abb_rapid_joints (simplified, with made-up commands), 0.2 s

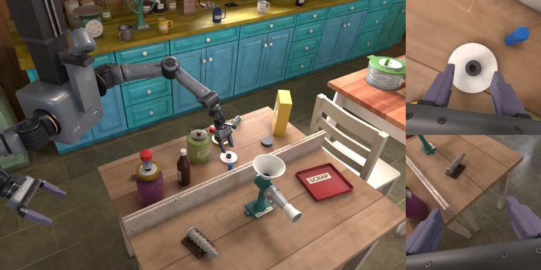R joints 92 122 -57 130 -63 24 -82, 348 -483 375, 74 23 -63, 29 -96 -1, 94. L joints 96 38 -120 66 -43 11 -79, 699 321 66, 39 -17 -91, -40 -92 0, 55. Torso joints 402. Base. Camera 983 -871 1180, -26 72 -64, 94 35 2
T_ROB_R: MoveAbsJ [92.4,122.1,-57.1,130.1,-63.4,24.2,-81.6], v10, fine, tool0;
T_ROB_R: g_MoveTo 94.0;
T_ROB_L: MoveAbsJ [96.5,38.4,-119.6,66.0,-42.8,11.2,-78.8], v10, fine, tool0;
T_ROB_L: g_MoveTo 55.1;
Set_torso [401.9];
Set_base [0.0,0.0,0.0];

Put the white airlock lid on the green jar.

T_ROB_R: MoveAbsJ [92.4,122.2,-57.2,130.2,-63.4,24.2,-81.5], v10, fine, tool0;
T_ROB_L: MoveAbsJ [93.6,36.0,-119.6,61.9,-41.0,11.8,-79.4], v150, fine, tool0;
